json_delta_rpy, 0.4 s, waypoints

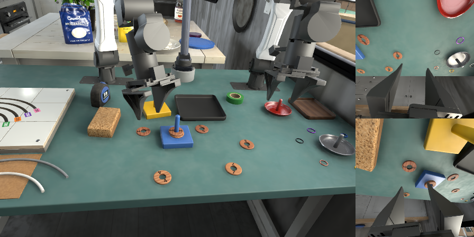R 393 -129 69, 31 25 -92, -62 79 0, 58. L 389 220 124, 23 -4 -97, 19 98 1, 58. Camera 904 -108 391, -83 10 -55, 7 100 7

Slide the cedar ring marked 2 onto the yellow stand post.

{"right": {"position": {"x": -11.8, "y": -15.4, "z": -23.7}, "rotation": {"roll": -1.3, "pitch": 2.2, "yaw": -0.8}}, "left": {"position": {"x": 0.0, "y": -0.1, "z": 0.0}, "rotation": {"roll": 0.0, "pitch": -0.1, "yaw": 0.0}}}
